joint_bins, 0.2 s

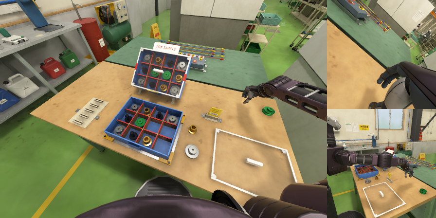R joints 100 71 -117 83 67 -42 49, 546 -458 82, 3 1 -100, 92 -38 2, 36, tips 12 15 105, 20 64 105, 5 64 105, -9 34 56, -18 33 50. Torso joints 634. Base. Head 0 52. Camera 126 -3 528, 62 0 -79, 0 -100 0

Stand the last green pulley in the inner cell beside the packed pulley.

123 132 132 103 141 129 114 114 128 128 128 128 128 128 128 128 128 128 128 128 128 128 128 128 128 128 128 128 128
